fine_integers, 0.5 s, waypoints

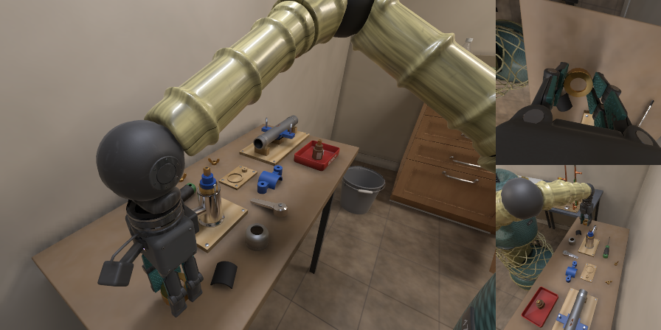R 575 178 838, 1 0 -100, 99 -11 1, 45. Camera 351 297 1199, 49 -70 -52, -82 -58 0
57493,17800,83841,23349,20900,81,4471

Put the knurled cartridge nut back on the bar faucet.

59553,13140,95841,16475,26615,-3,3522
